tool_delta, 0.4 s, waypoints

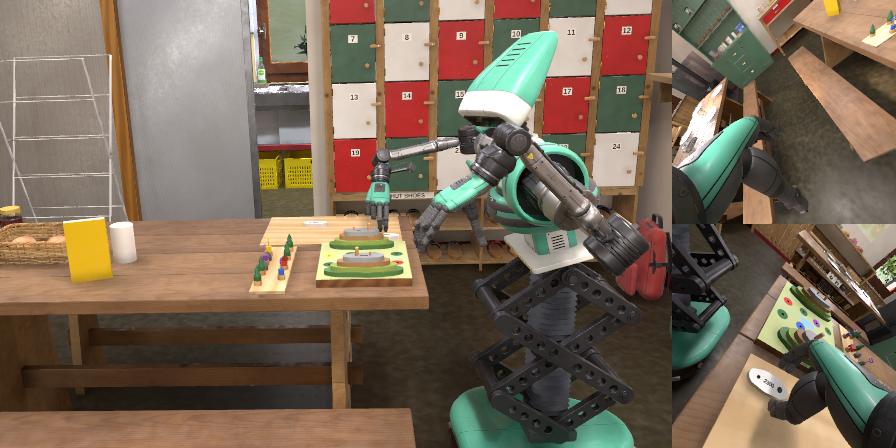R 135 636 2102, 0 100 1, -14 1 -99, 49, tips 15 15 124, 24 79 125, 7 79 125, -10 40 66, -21 39 60. L 205 407 1218, 1 100 0, 100 -1 4, 96, tips 15 12 123, 21 -106 124, 4 -106 125, -13 -107 122, -28 -104 102. Base. Camera 693, -1 29 96, 100 3 0

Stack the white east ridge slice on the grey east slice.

R501501530499499500499t500500500i500501500m500500500r500500499l500500500 L500500500
